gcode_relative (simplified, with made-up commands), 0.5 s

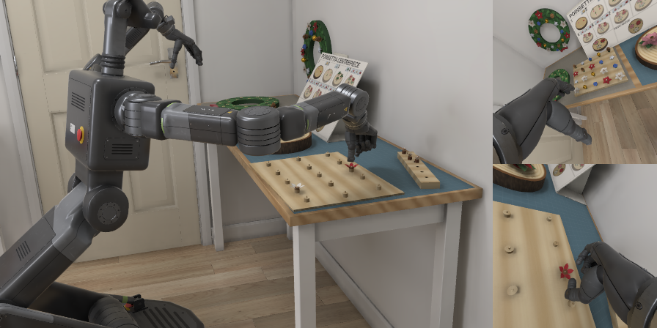R 608 -409 42, 0 0 -100, 85 52 0, 19, tips 17 23 107, 17 71 108, 6 43 74, -10 40 66, -22 39 60. L 477 394 264, 0 0 -100, -100 0 0, 96, tips 15 12 123, 21 -106 124, 4 -106 125, -13 -107 122, -28 -104 102. Base. Camera -377 -1479 501, 48 82 -30, 85 -52 -5

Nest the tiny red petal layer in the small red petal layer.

T1 G91 G1 X-0.7 Y1.6 Z-0.5 A0.0 B0.0 C0.0 S18.8
